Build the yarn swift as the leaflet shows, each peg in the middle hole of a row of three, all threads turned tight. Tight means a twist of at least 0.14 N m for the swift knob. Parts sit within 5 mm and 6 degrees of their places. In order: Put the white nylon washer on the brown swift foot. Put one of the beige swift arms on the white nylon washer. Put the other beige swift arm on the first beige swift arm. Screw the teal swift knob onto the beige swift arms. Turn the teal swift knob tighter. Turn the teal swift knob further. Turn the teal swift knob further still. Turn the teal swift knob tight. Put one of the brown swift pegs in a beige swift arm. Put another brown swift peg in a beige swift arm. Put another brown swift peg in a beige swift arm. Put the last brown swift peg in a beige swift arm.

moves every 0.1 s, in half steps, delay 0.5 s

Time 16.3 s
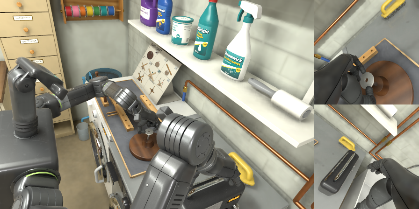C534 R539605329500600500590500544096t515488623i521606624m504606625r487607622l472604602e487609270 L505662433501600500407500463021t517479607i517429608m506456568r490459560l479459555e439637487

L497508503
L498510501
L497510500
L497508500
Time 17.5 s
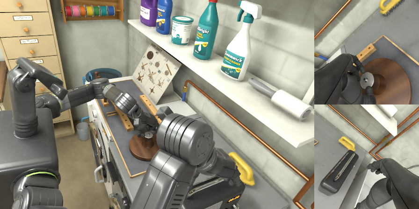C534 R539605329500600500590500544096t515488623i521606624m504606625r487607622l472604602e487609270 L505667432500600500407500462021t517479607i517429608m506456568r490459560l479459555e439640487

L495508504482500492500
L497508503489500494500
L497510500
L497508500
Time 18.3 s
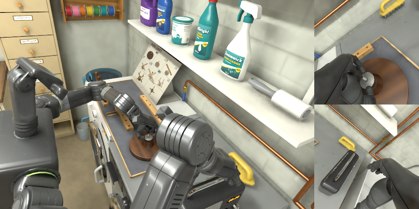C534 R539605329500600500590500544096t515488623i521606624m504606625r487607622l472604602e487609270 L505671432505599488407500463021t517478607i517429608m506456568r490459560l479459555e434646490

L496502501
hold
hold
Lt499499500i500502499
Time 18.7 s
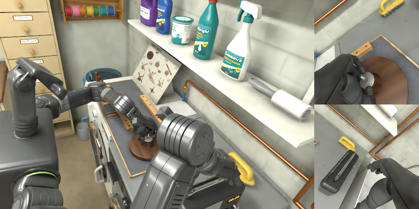C534 R539605329500600500590500544096t515488623i521606624m504606625r487607622l472604602e487609270 L505673432505599488407500463021t517478607i517429608m506456568r490459560l479459555e433647490

L497498500t500499500i500500501
Lt500501500i500499500
L498494501t500502500i500498500
L497482503t500503500i500497500
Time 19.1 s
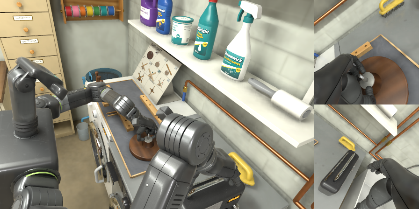C534 R539605329500600500590500544096t515488623i521606624m504606625r487607622l472604602e487609270 L505674432505599488407500463021t517478607i517429608m506456568r490459560l479459555e433647491

L498462501t499504500i499496500m500500501r500500501e504474499
L497440500t499505501i499495500m500501503r500500502l500500502e509462498
L497424500m500501505r500502503e512456495
L496428501t500502500r500502503e512460495
L498438501m500500503r500501503l500500502
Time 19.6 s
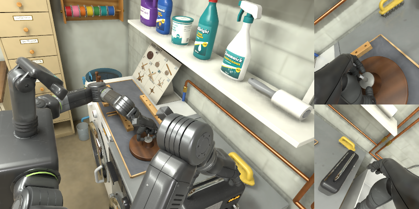C534 R539605329500600500590500544096t515488623i521606624m504606625r487607622l472604602e487609270 L505673432505599488407500463024t517480607i517427608m506456568r490459560l479459555e434647490

L498464501
L497482500m500500501
Lr500499501l500501501
hold
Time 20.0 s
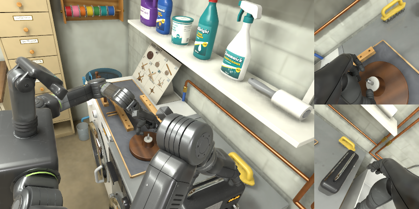C534 R539605329500600500590500544096t515488623i521606624m504606625r487607622l472604602e487609270 L505660432505599488407500463030t516485607i516422608m506457572r490460563l478460557e435639490

hold
Lt500500501i500499501m500500501l501500500
Lt501504508i501493510m499499512
Lt502513515i502483516m499490532
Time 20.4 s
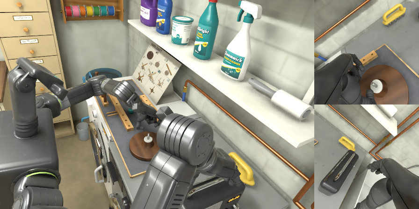C534 R539605329500600500590500544096t515488623i521606624m504606625r487607622l472604602e487609270 L505656432505599488407500463030t516485607i516422608m506457574r490460566l478460559e436637489

Lt499522515i505476513m499462547
Lt498522508i507482506m501441537l500501501
Lt499513501i504494501m501456518
Lt499506499i503499500m501474502
Lm500489499
hold
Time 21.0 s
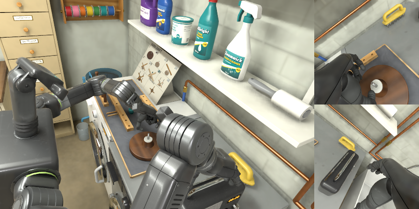C534 R539605329500600500590500544096t515488623i521606624m504606625r487607622l472604602e487609270 L505656432505599488407500463058t518498623i518403624m505446608r490460566l479460559e436637489

L497492503t499494501i501505500m500508500
L498478504t500489501i500512501m500512500
L505474517t500485501i500511500m500512500
L513482539501498502500t500488500i500506499m500511500
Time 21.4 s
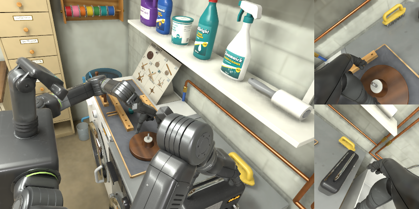C534 R539605329500600500590500544096t515488623i521606624m504606625r487607622l472604602e487609270 L505656432505599488407500463096t516511623i523397625m506399626r490460566l478461560e436637489

L521502567504496502500t500488500i500507499m500512500
L528520590507496502500t500488500i500511500m500512500
L533534601508496503500t500495500i500511500m500505500
L537538606508494503500t500496500i500504500m500504500
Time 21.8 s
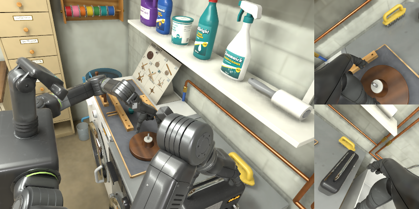C534 R539605329500600500590500544096t515488623i521606624m504606625r487607622l472604602e487609270 L505653433505599488407500463079t515501624i523407626m506407625r490460566l478461560e436635489

L537538606507494502500t500497500i500504500
L537540606507494502500e481512512
L533542601507496502500t500497500m500502500e485510508
L532544597507496502500t501487498i500507499m500507498r500500498l501499498e491512505
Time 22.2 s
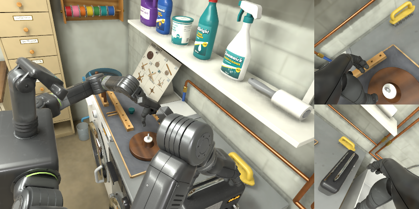C534 R539605329500600500590500544096t515488623i521606624m504606625r487607622l472604602e487609270 L511656448503600492408499460054t515488625i523418626m506420625r490460566l478461560e432637493

L526546578507496502500t500498500i500502500m500502500r500500501l501500500
L518544551t500502500i500499500m500498500r500500501
L507532523l500500501
L499516508
